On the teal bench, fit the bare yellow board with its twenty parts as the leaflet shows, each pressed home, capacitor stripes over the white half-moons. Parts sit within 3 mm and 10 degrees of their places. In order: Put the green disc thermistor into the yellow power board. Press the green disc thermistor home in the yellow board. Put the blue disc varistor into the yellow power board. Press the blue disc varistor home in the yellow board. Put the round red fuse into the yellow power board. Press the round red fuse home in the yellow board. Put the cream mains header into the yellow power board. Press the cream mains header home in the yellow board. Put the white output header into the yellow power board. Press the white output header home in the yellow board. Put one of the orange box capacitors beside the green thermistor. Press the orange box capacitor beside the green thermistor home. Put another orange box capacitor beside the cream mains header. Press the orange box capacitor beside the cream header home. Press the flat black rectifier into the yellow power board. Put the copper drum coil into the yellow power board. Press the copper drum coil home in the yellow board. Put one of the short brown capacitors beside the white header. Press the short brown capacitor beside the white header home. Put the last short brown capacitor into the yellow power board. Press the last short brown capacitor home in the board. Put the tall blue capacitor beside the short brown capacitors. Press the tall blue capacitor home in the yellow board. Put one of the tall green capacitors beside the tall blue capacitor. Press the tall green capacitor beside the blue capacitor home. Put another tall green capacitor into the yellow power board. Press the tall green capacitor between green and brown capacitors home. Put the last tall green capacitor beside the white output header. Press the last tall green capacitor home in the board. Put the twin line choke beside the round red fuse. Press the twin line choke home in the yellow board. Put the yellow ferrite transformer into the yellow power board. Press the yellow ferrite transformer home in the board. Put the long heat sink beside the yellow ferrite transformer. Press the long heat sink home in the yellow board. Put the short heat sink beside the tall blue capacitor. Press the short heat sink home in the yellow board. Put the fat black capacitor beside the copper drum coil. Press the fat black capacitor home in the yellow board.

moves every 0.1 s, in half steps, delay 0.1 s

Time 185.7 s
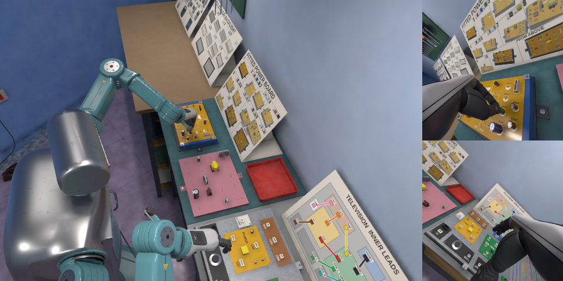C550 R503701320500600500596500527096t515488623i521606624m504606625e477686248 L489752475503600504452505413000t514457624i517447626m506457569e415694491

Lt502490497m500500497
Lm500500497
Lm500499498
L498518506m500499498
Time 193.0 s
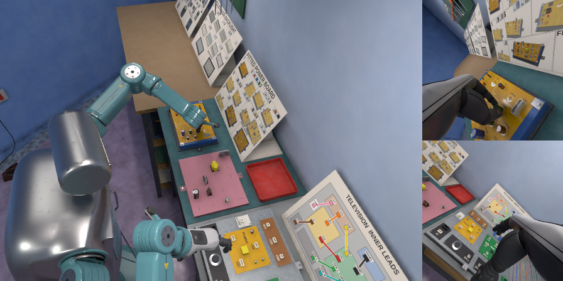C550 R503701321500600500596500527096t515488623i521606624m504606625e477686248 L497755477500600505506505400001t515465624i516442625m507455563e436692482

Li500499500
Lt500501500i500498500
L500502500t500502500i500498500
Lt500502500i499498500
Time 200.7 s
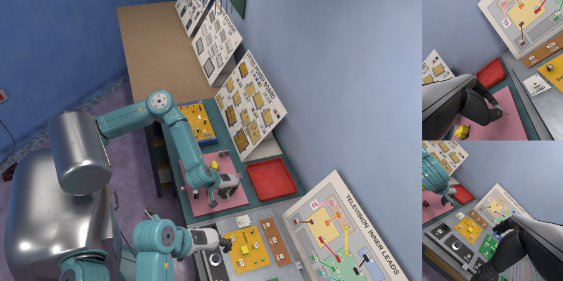C550 R503701321500600500596500527096t515488623i521606624m504606625e477686248 L526752393504600502415505448001t515466624i516443625m507456567e467688441

hold
Lm500500497
L498494510500504500500
L495482528500514500500
L487476557500528500500
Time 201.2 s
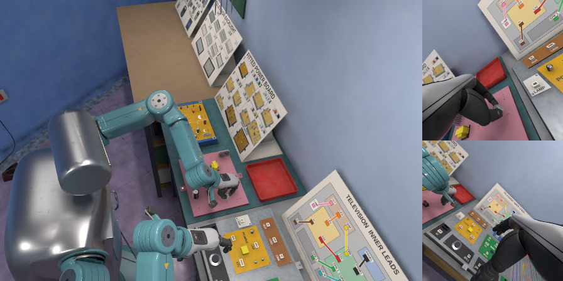C550 R503701321500600500596500527096t515488623i521606624m504606625e477686248 L526751393504600502414505449001t515466624i516443625m507456563e467688442

L478482590500546500500
L473490619500558500500e410500642
L471496631500564500500e388512642
L469498630500566500500e381522622
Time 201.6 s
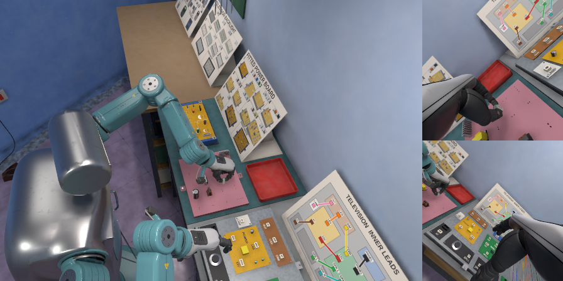C550 R503701321500600500596500527096t515488623i521606624m504606625e477686248 L522748411505600502403505477001t515466624i516443625m507456563e455687464

L469502623499564502500
L473500619499560502500
L476500613500556500500
L477498609500554500500
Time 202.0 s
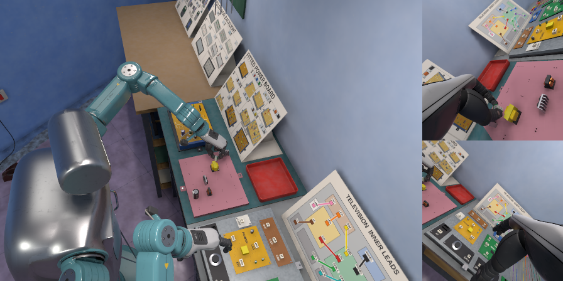C550 R503701321500600500596500527096t515488623i521606624m504606625e477686248 L516748437504600499403505522001t515466624i516443625m507456563e431692485

L476500611500556500500
L476500613502560501500e474554515
L474502612500560500500
L473508608500556500500
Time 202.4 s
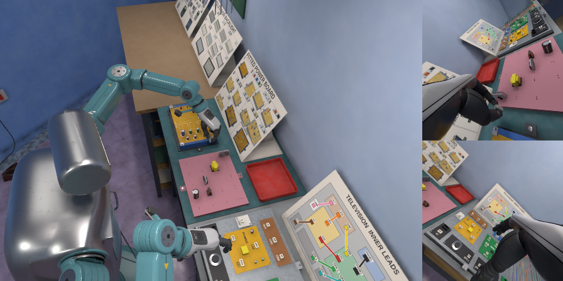C550 R503701321500600500596500527096t515488623i521606624m504606625e477686248 L510747460504600497419505558001t515466624i516443625m507456563e421702491

L480512587500548500500
L486524555502532501500
L493530527502518501500
L498526510
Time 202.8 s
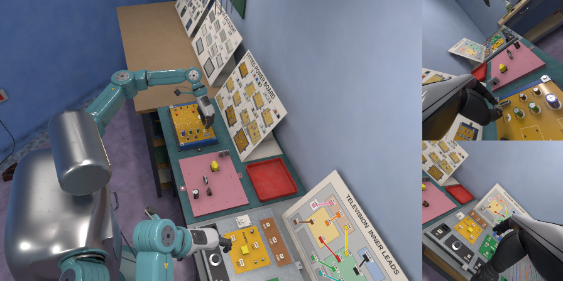C550 R503701321500600500596500527096t515488623i521606624m504606625e477686248 L506750479503600495442506581001t515466624i516443625m507456563e424707490

L499520502
L501514498
L501510498
hold
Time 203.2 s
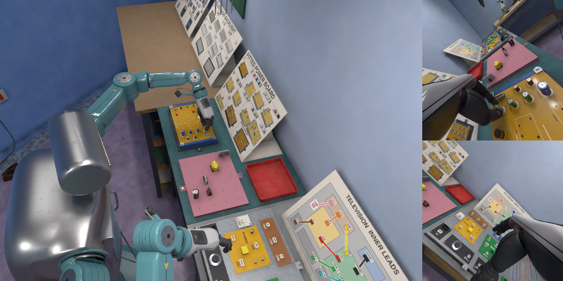C550 R503701321500600500596500527096t515488623i521606624m504606625e477686248 L505754480503600495445506583001t515466624i516443625m507456563e425709490

hold
L500504500501480503500
L500504500502472501500t502488496m500499500
L500504500500516500500e516496493
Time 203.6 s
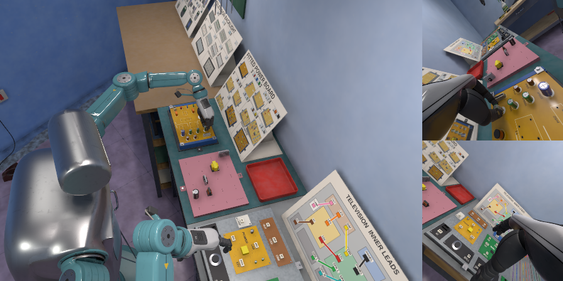C550 R503701321500600500596500527096t515488623i521606624m504606625e477686248 L506754480503600496441505580001t515466624i516443625m507456563e423708490

L500504500500562500500
L503504499500548500500
L500504500499506502500
L497498501500478500500
